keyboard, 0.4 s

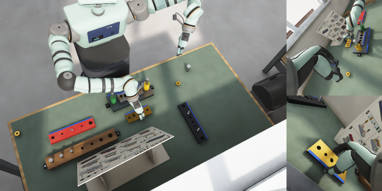R 27 1216 498, 0 100 0, 44 0 -90, 52, tips 13 6 105, 20 70 105, 5 71 105. L 219 988 747, -9 100 -1, 20 3 98, 19, tips 13 -17 90, 14 -61 91, 5 -37 63. Base. Camera 1229, 4 89 45, 100 -4 0

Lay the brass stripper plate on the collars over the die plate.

R> r5 x17 thumb 1 14 -5 index -1 -10 -2 middle -1 -10 -3 L> x1
